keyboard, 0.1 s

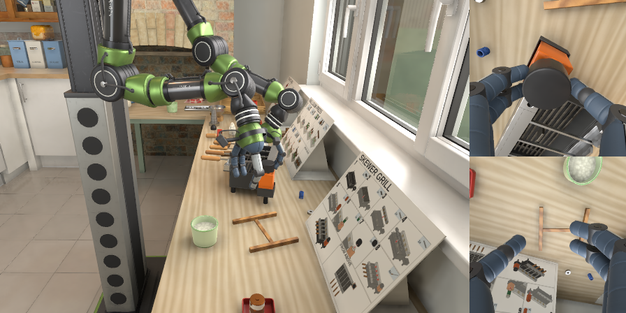R 35 382 761, -4 100 8, -46 -9 88, 49, tips 0 -34 145, 12 33 146, -12 32 146. L 120 473 1046, 1 100 0, -99 1 -17, 41, tips 0 30 145, 12 -28 146, -12 -29 146. Base. Camera 1371, 0 39 92, 100 -1 0

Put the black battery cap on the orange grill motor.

L> d1 w1 e12 x14
